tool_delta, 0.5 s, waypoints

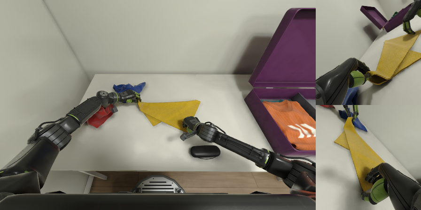R 172 658 332, 0 100 9, -27 -9 96, 32, tips 15 17 124, 21 64 126, 4 64 126, -12 64 122, -28 67 109. L -142 618 507, 37 91 21, -76 42 -49, 0, tips 17 -57 121, 21 -70 127, 4 -61 123, -13 -60 122, -27 -62 109. Base. Head 0 52. Camera 676, 0 79 62, 100 0 0

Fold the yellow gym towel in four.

R499499505499500500488t500502500i500488500m500489500r500488500l501490500 L500500500501500499500t503472482i500527491m500503499r500500500l500500500 B500500500 E499500
